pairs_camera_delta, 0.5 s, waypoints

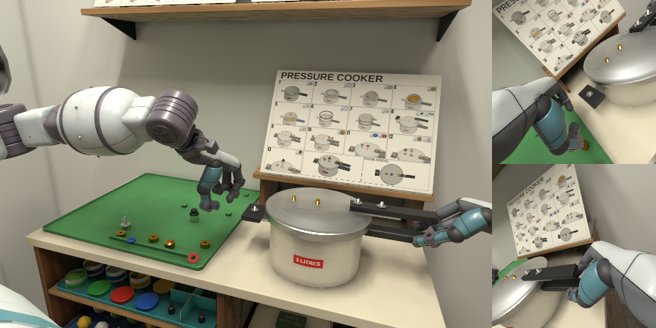R 353 143 671, -79 44 43, 33 -29 90, 11, tips 21 37 153, 23 81 154, 9 55 78. L -57 98 779, -2 94 33, -60 25 -76, 16, tips 24 -33 133, 26 -84 135, 9 -54 91. Base. Camera 455, 1 -95 -32

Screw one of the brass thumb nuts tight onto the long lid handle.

R: position x=+0 y=+0 z=+0 rotation rx=+0.0 ry=-0.2 rz=+0.0 grip=-11 thumb thumb_x=+2 thumb_y=+29 thumb_z=-11 index index_x=+5 index_y=-30 index_z=-11 middle middle_x=+0 middle_y=+0 middle_z=+0 | L: position x=-50 y=+74 z=+24 rotation rx=-0.8 ry=+11.6 rz=+4.0 grip=+1 thumb thumb_x=+0 thumb_y=+0 thumb_z=+0 index index_x=+0 index_y=-1 index_z=+1 middle middle_x=+0 middle_y=+0 middle_z=+2 | base forward=+0 left=+0 turn_left=+0.0
